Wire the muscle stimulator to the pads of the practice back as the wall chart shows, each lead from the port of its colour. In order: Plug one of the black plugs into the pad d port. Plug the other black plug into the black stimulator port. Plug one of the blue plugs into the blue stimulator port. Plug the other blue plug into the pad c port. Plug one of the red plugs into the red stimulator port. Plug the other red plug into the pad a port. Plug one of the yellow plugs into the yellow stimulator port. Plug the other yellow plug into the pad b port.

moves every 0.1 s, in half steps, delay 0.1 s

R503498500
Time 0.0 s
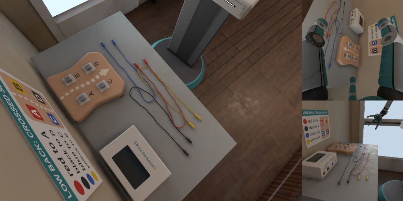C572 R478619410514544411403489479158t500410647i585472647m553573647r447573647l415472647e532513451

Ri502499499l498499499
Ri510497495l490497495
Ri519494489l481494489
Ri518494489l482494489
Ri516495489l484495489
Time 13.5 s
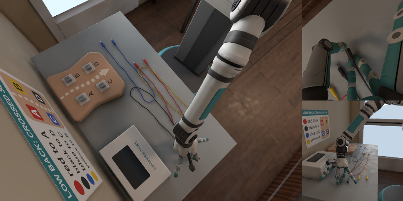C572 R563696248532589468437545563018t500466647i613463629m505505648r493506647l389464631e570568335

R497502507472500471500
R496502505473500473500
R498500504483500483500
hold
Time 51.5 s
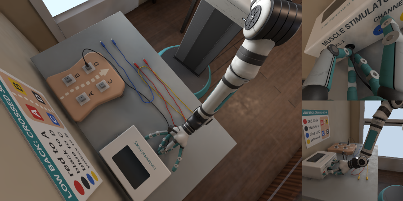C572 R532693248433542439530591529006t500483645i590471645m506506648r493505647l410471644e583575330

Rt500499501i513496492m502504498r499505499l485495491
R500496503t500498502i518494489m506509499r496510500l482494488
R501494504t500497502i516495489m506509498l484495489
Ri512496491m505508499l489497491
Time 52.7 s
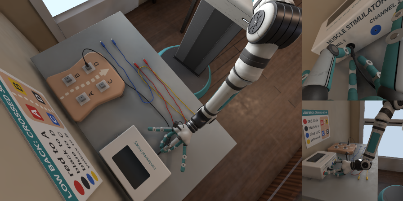C572 R535691251427533440525594521023t500480647i611464631m512516647r489515647l387463628e586576329

hold
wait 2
Rt500504500m498497500r502497500
Rt500506500m497496500r503496500
Rm497496500r503495500
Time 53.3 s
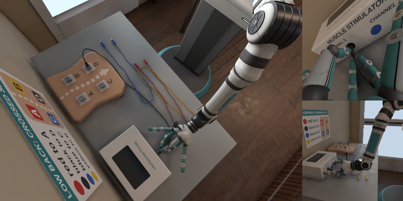C572 R535691251427533440525594521021t500482647i611464631m511515647r490514647l387463629e587576329

R500500503t500506500m497496500r503495500
Rt500502499m499499499r501498499
R500500500t500505498i500501500m497496498r503496498l502501502
Rt500507496i496501503m496494496r504495496l505502505
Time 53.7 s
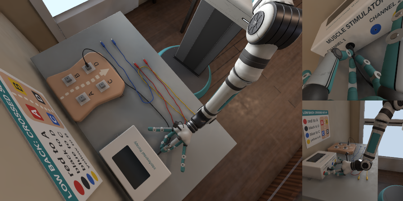C572 R535691251427533440525594521010t500488646i611464631m509512646r492510647l387463629e587577329

Ri493502506m496495497r504495497l507503506
Ri494502505l507502506
Ri496501503l506502505
Ri497501502l506502505
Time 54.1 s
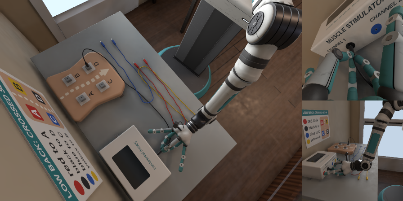C572 R535691251427533440525594521004t500492645i603467638m507509645r494508645l394466635e587577329

Ri498501501l506502505
R500498503l504501503
Ri501500499
hold
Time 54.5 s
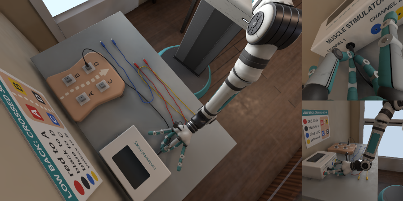C572 R535691251427533440525594521004t500492645i596469642m507509645r494508645l400467640e587577329

R498498501
R496498501498500501500
R494498499
R493496497
R492496496
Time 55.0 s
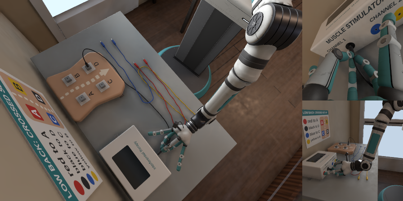C572 R535691251427532440525595521004t500492644i595469643m507509645r494508645l400467640e586578329

R492496496
R489496495
R489496495
R488496494
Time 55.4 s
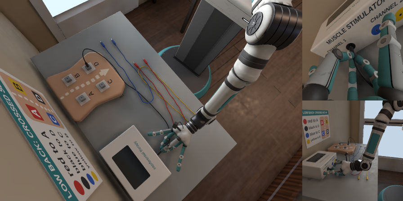C572 R534691250427532440525595521003t500493643i595469643m507510645r494508646l400467640e586578329

hold
R488498494
R487498492
R487498492
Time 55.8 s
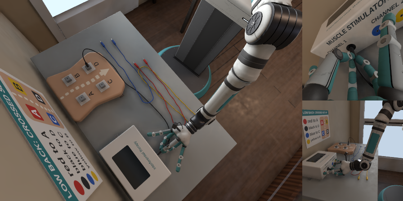C572 R534691250427532439525595521004t500495642i595469643m508511646r493509646l400467640e586578329

R484498492
hold
hold
hold
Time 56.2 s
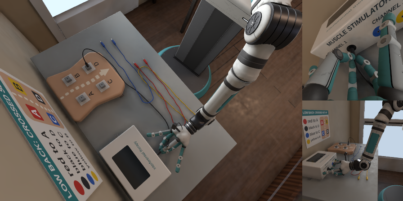C572 R533691249427532439525595521004t500496641i595469643m508512646r493509646l400467640e585578329

hold
R497498500t500496503i506498496m498496498r502498498l499500499
R501496502t500485505m503504500r496506500l496499497
R502496503t500474505i512496491m509513501r490515501l492498494
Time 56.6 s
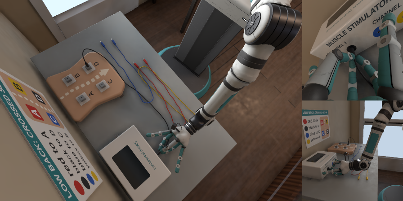C572 R533691249427532440525595521004t500496642i595469643m508511646r493509646l400467640e585578329

R501494504t500478503i516494487m511516500r488518501l491497493
R502494506t500482501
R504494505t500491500l496499496
R504494505i504499496l496499496
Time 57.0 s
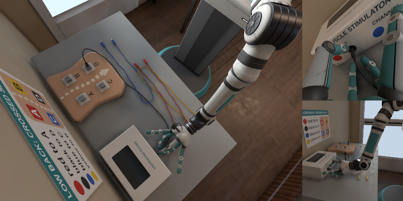C572 R533690249427532440525595520043t500471646i608464633m518524646r482524647l393465635e586577329

R504492505i502500498
R504492505i501500499l492497493
R504490505m501501501
R502488503
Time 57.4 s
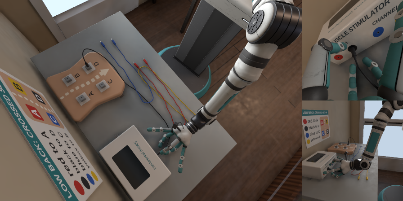C572 R534689250427532440525595520052t500466646i612463629m520527646r480527647l393465634e586576329

R501486504l497499497
R502482506
R504476505
R506466505
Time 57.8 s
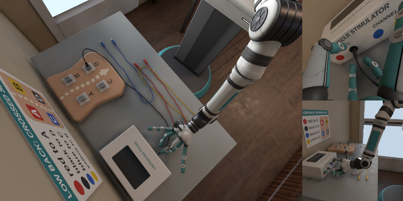C572 R534687250427532440525595521053t500466646i613463629m521528647r480527647l388464630e586573330

R508458511
R509452513
R510454510
R507464507
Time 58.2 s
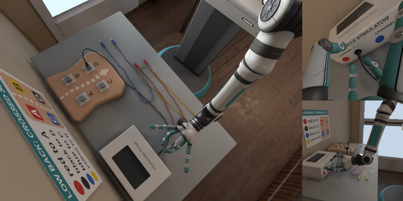C572 R536679252427532439525595521053t500466646i613463629m521528647r480527647l389464631e588565331

R505476506
R502488506
hold
hold
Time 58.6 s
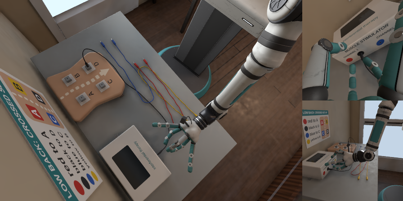C572 R538673253427532440525595521053t500466646i613463629m521528647r480527647l389464631e589560332

R495488511507496503500
R490478517516492505500
R484466526527488510500
R481458531536484516500
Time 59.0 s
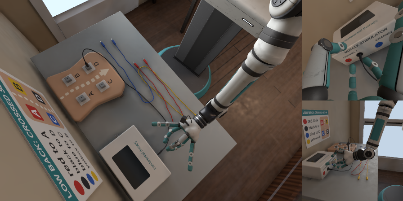C572 R537671254428534439522594527053t500466646i613463629m521528647r480527647l389464631e588556333

R477450536541480519500
R473444542545476522500
R473440544547472520500
R471442546545472522500
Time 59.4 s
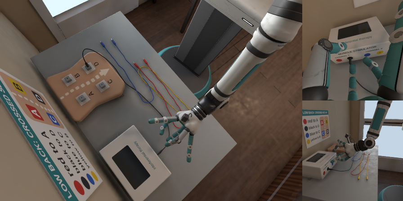C572 R532661262432543440503583556053t500466646i613463629m521528647r480527647l389464631e583542341

R470444547545472524500
R469446550545470524500
R469450552544468523500
R466454555544468523500
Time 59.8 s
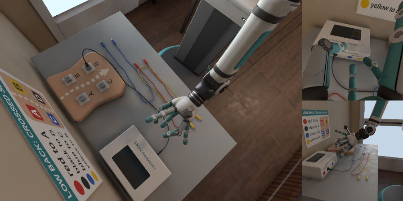C572 R526650272437551442474557578053t500466646i613463629m521528647r480527647l389464631e579526352

R463458559544468523500
R460462561544468523500
R460468564542468524500
R460474564541466522500
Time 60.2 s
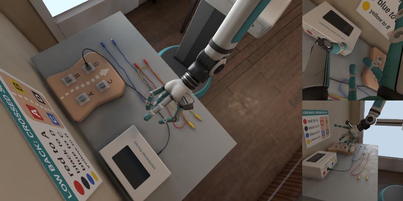C572 R518641284441560445447523582053t500466646i613463629m521528647r480527647l389464631e576516365

R459482567542466521500
R458486568542466521500
R458490568543464518500
R458494568543462518500
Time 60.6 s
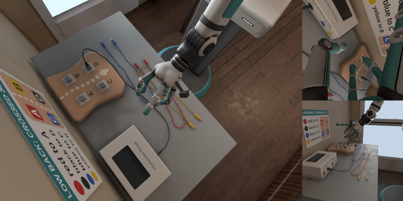C572 R509637298445567450426488566053t500466646i613463629m521528647r480527647l389464631e574510376

R456496569542462517500
R456496569541462515500
R456498569541460515500
R457498571541460515500
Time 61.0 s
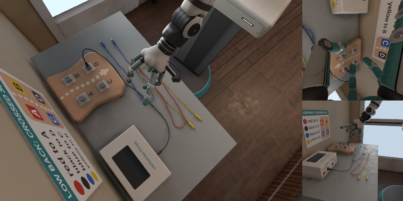C572 R500636313449575457414461533053t500466646i613463629m521528647r480527647l389464631e571507384

R457498571539458513500
R457500571538458512500
R456500572537458510500
R457500571535456511500
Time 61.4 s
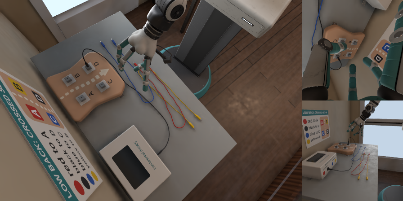C572 R490636327454581464415448491053t500466646i613463629m521528647r480527647l389464631e568506390

R457502571534456510500
R459504569532456507500
R458506568531454505500
R459512569532452504500
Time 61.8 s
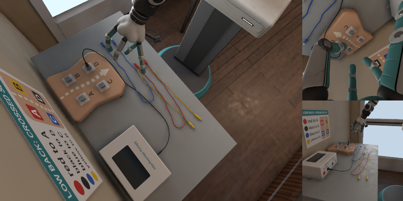C572 R481637342459587471429450451053t500466646i613463629m521528647r480527647l389464631e564506395

R459518567532450504500
R460522564531450502500
R463526561530450498500
R466530559529448496500
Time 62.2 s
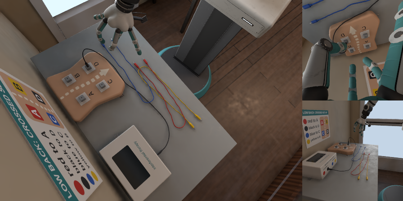C572 R472641356467592478455464418053t500466646i613463629m521528647r480527647l389464631e557509398

R467536556526448496500
R469542552524448495500
R471546546521446492500
R473548542520446490500
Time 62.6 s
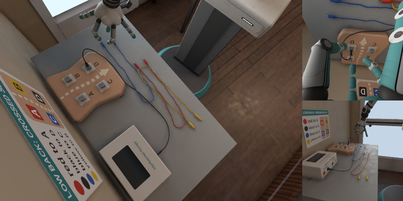C572 R465649368477596486491483402053t500466646i613463629m521528647r480527647l389464631e546516399

R475550540519446491500
R477552539517444490500
R476560542516444488500
R473570544513448488500
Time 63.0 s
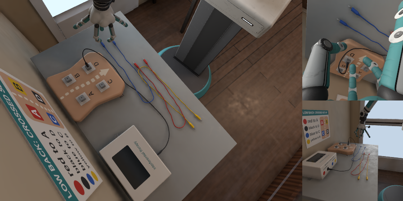C572 R459661377490599493532496405053t500466646i613463629m521528647r480527647l389464631e535526400

R473578544509460489500
R475580540506476491500
R484566526
R495544514502498499500
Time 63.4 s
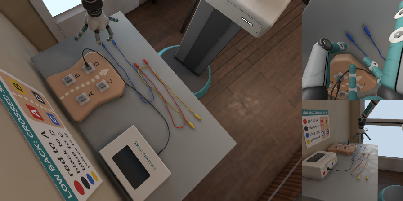C572 R453678386501600498559498419053t500466646i613463629m521528647r480527647l389464631e523542401

R501522504
hold
hold
hold
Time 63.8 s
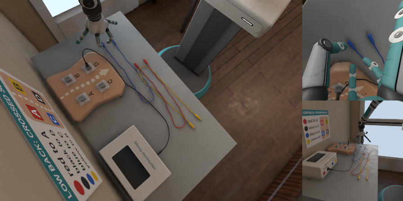C572 R452685388502600499560498420053t500466646i613463629m521528647r480527647l389464631e520548402

hold
hold
R503496498
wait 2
R503498500
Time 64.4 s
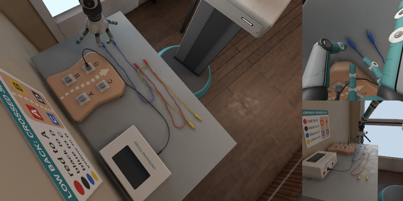C572 R452684388501600499560498420053t500466646i613463629m521528647r480527647l389464631e520548402

hold
R503502500
R501510502
R500520503500500503500
R501530504
R504536505
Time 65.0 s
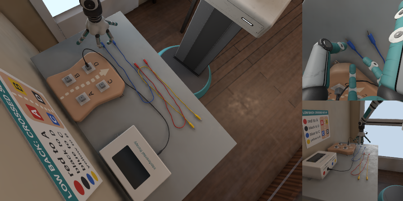C572 R452687388501600499560499420053t500466646i613463629m521528647r480527647l389464631e520549402

R500534503500498500500
R501528502
R501518502
R503512500
